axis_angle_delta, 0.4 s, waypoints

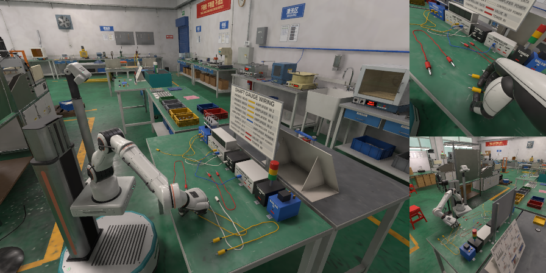R 585 -273 818, -13 27 -95, 80 60 6, 9, tips 25 45 154, 25 89 157, 9 62 105, -14 57 94, -31 55 85. Base. Camera 622 -1019 1554, 4 91 -42, 100 -4 0

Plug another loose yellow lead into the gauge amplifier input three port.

position: 0.0 0.1 -0.2; rotation: 0.50 -0.64 0.58 0.1; gripper: 0.2; thumb: 0.0 0.4 0.1; index: 0.1 -0.6 0.0; middle: 0.0 0.0 0.0; ring: 0.0 0.0 0.0; little: 0.1 0.0 -0.1
base: 0.0 0.0 0.0
